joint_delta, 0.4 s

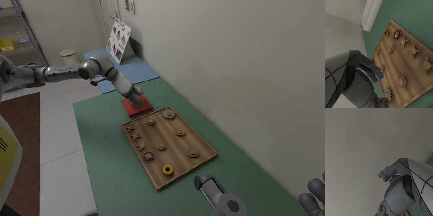R joints 18 98 -18 123 -25 12 -137, 534 -233 508, 14 99 -3, 94 -14 -31, 104, tips 9 -10 133, 25 112 135, 7 113 135, -11 113 131. L joints -18 59 8 138 63 -56 -47, 459 403 147, 50 19 -84, -36 93 0, 43, tips 14 -22 134, 26 -81 135, 7 -81 135, -11 -43 71. Torso joints 763. Base. Camera 428 -276 654, 17 75 -64, 97 -25 -3

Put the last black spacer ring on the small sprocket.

L563414385546408477560504t499503500i500498500m500498500r500500501 B500500500
